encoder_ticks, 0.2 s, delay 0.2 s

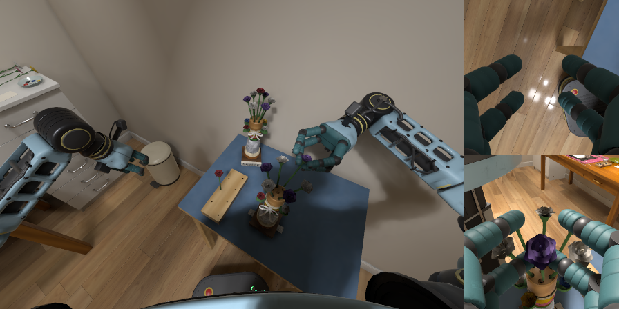R joints 35 65 -32 103 -30 95 -172, 348 -183 345, -47 86 -21, 88 48 2, 27, tips 18 -21 131, 19 22 131, -19 8 128, -19 -9 128. L joints 25 56 -18 125 61 -99 116, 452 268 222, 30 -8 -95, -26 -97 0, 32, tips 19 24 131, 19 -24 131, -19 -24 131, -19 24 131. Torso joints 756. Base. Camera 129 -6 651, 63 -5 -78, -7 -100 0
2444,2783,1684,3218,1702,3129,85,27,18,-21,131,19,22,131,-19,8,128,-19,-9,128,2338,2684,1838,3469,2742,917,3365,32,19,24,131,19,-24,131,-19,-24,131,-19,24,131,756,0,0,2048

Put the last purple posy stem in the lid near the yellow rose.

2383,2765,1733,3227,1672,3135,84,26,18,-22,131,19,21,131,-19,5,126,-19,-6,127,2339,2684,1837,3469,2742,917,3365,32,19,25,131,19,-25,131,-19,-24,131,-19,23,131,756,0,0,2048
